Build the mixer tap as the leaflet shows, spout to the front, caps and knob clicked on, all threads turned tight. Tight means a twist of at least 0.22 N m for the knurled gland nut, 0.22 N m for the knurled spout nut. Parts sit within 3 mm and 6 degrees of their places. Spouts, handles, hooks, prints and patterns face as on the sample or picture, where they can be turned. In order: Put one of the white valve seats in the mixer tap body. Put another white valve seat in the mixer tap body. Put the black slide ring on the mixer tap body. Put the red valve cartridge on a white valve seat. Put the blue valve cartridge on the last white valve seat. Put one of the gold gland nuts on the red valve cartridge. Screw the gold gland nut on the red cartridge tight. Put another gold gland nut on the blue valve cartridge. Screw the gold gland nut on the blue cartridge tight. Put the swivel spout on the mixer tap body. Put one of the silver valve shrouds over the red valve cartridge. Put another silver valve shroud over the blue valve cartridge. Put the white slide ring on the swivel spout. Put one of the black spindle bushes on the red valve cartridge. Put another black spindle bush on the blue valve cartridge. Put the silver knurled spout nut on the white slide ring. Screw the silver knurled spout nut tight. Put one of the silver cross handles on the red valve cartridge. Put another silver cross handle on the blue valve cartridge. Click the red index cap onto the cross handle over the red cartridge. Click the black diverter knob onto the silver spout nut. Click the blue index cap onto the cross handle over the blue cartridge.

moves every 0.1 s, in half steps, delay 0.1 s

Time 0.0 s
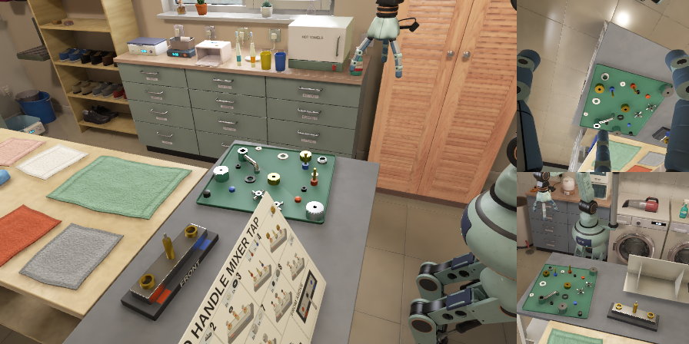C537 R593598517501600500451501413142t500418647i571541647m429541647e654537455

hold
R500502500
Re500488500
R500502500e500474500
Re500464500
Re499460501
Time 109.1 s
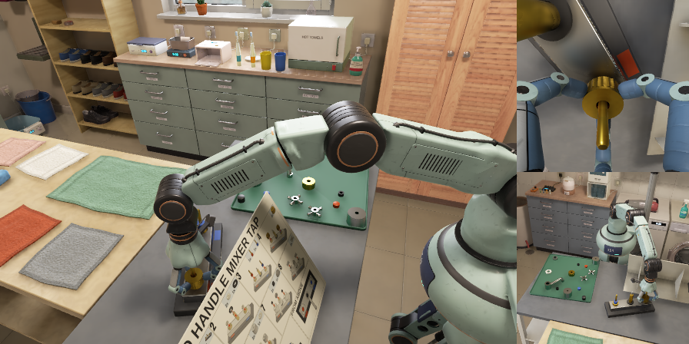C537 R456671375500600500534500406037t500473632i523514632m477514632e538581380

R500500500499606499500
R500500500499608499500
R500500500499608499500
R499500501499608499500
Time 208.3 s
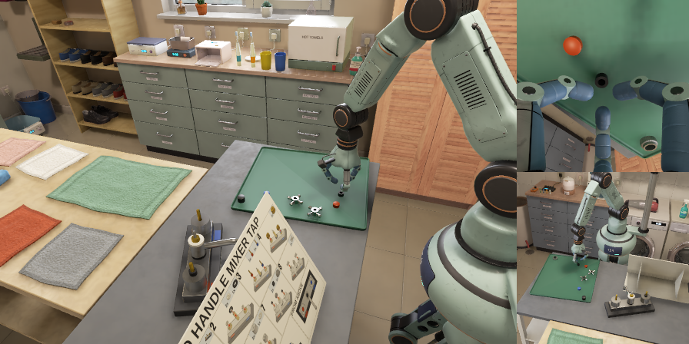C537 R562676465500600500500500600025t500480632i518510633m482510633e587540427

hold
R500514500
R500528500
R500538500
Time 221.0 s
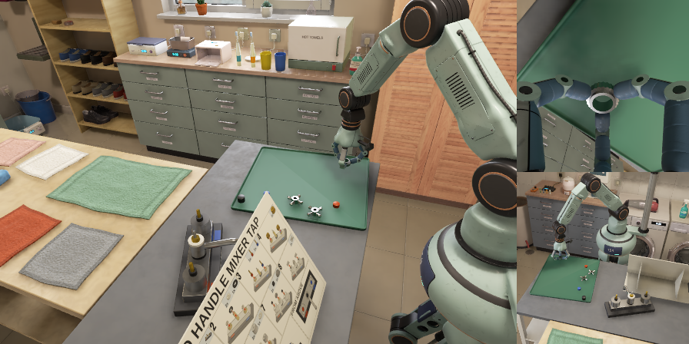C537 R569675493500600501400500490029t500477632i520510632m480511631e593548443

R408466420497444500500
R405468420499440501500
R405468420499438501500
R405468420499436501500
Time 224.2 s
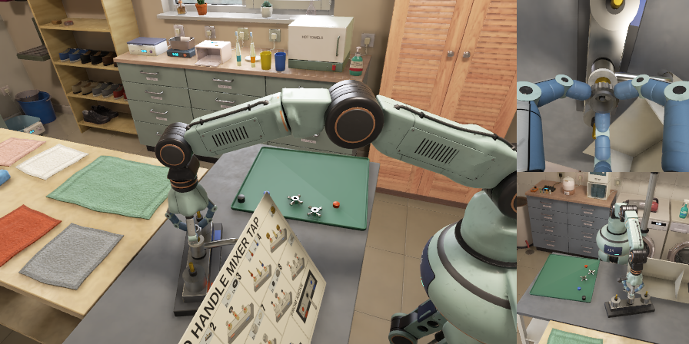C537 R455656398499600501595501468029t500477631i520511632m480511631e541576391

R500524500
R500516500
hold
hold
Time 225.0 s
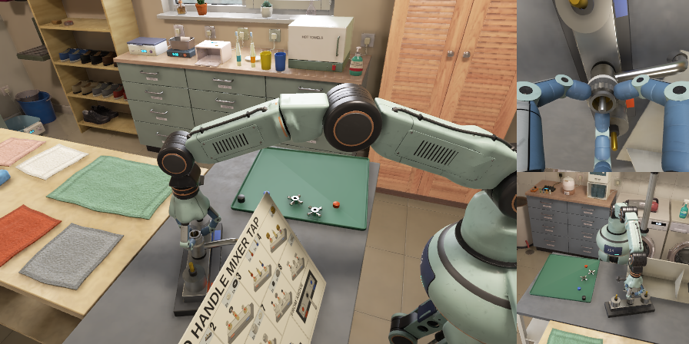C537 R455659398499600501565502424029t500477631i519511632m480511631e540578391

R500506500499610499500
R500506500500610500500
R500506500500612500500
R500506500499612499500i482493489m517493491
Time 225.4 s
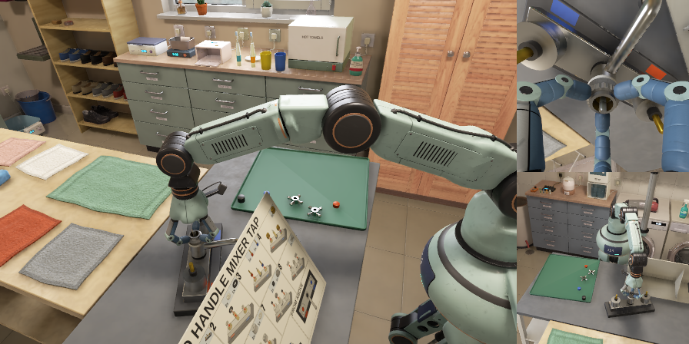C537 R455659398500600502488502401029t500477631i519511632m480511631e540578391

R500506500499612499500
R500506500499610499500
R500506500499610499500
R499506501499612499500
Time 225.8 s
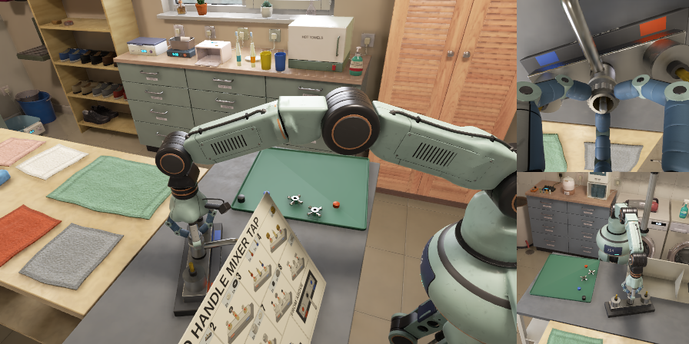C537 R455659397500600501425501434029t500478631i520511632m480512632e540579391

R499506501499612499500
R499506501500612497500
R499506501500610497500
R500506503500610500500
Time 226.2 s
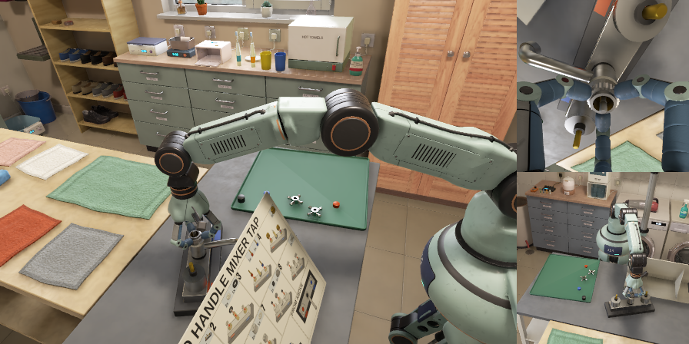C537 R455659397501600500401501512029t500478631i520511632m480512631e539580391

R500506503500610500500
R500506503499610499500
R500506503499610499500
R500506503499612499500
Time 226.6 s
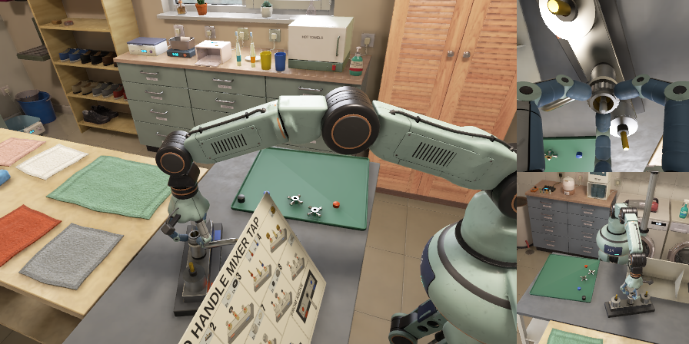C537 R455659397500600499450501587029t500478631i520511632m480512631e540579391

R500506503499612499500
R500506503499612499500
R500506503499612499500
R503506503499610499500t500511493i481494488
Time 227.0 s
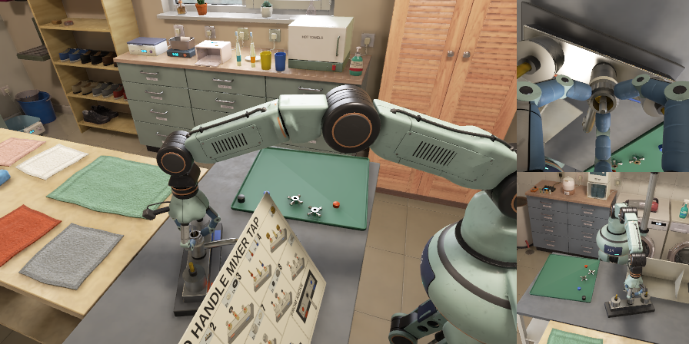C537 R455659397499600499531501595029t500478632i520511632m480512631e540578391

R503506503499610499500
R501506501499612499500
R501506501499610499500
R503506503499602499500
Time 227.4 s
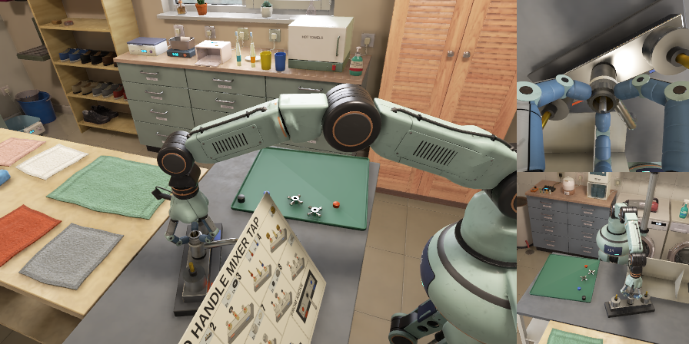C537 R455659398498600500586502551029t500478632i520511632m480511631e540578391

R501506501499564499500
R501506501500524500500
hold
hold
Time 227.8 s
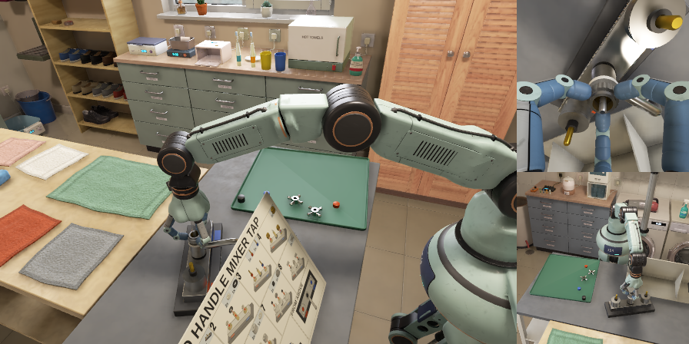C537 R455659398498600501599502514029t500478632i520511632m480511632e540578391

R501506501499498499500t500508495i486495492m513494493
R501506501500494500500t500503498i495498498m505498498
R503506500500482500500t500499500i501500500m499500500
R503506500500464500500t500497500i503501500m498502500
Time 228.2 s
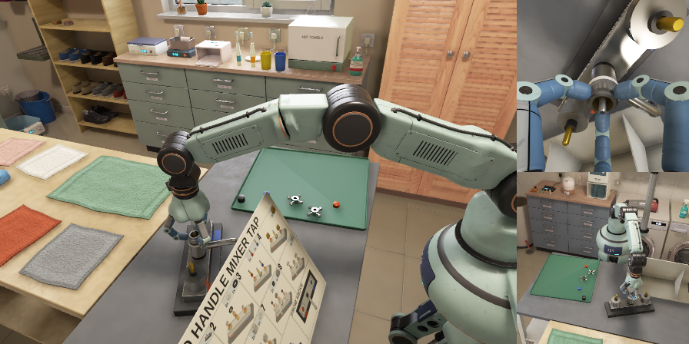C537 R455660398498600500598502520030t500477631i520510632m479511632e540578391

R501504501500430500500t500496500i504502500m497503500
R500500500501400501500m498502500
R500498500501386501500
R500498500503384500500i501501500
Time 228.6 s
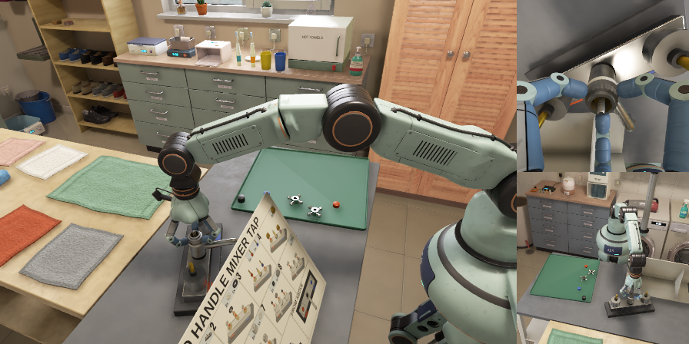C537 R455660398498600500563501577038t500473631i523512632m477513632e540578391

R500500500503386500500t500500501i501501501
R500500500501384501500t500500501m500500501
R500500500501384501500
R500498500501384501500i500501500
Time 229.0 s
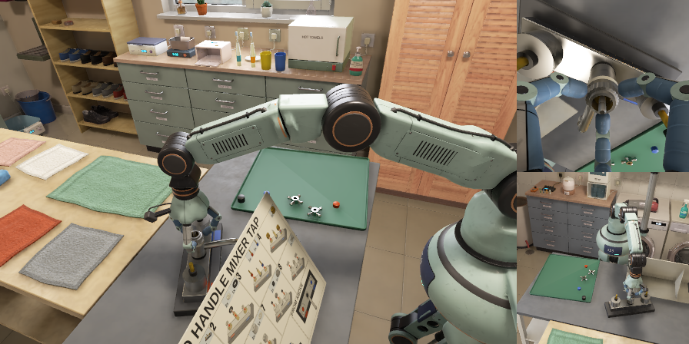C537 R455660398498600500482500598039t500473632i524513633m476514633e540578391

R500498500503384500500
R500500500503384500500
R500500500501384499500
R500500500501384499500
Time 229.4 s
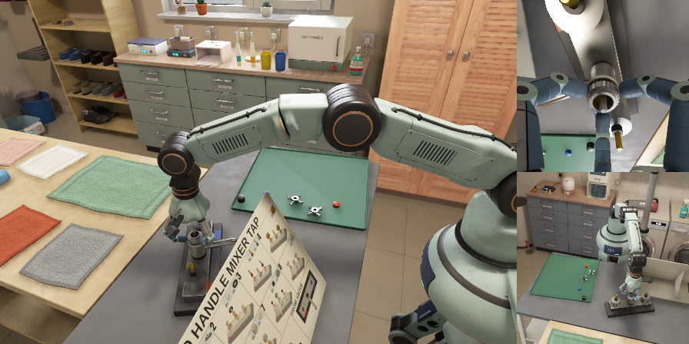C537 R455660398499600500413499549039t500473632i524514633m476514633e540578391

R500500500500384500500
R500500500501384501500
R500500500501384501500
R501498499503384500500
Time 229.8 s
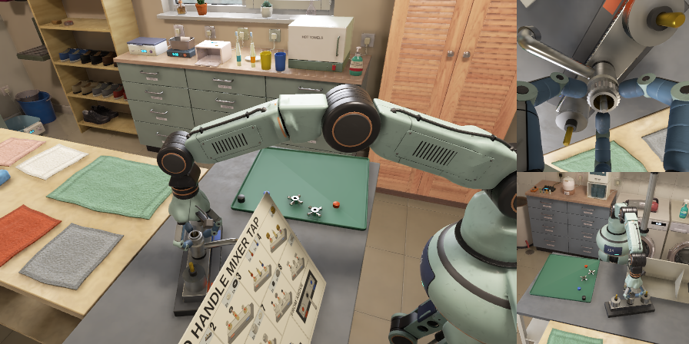C537 R455660398499600500403499475039t500473632i524514633m476514633e540578391

R500500500503384500500
R500500500500386500500
R500500500500386500500
R500498500501386501500
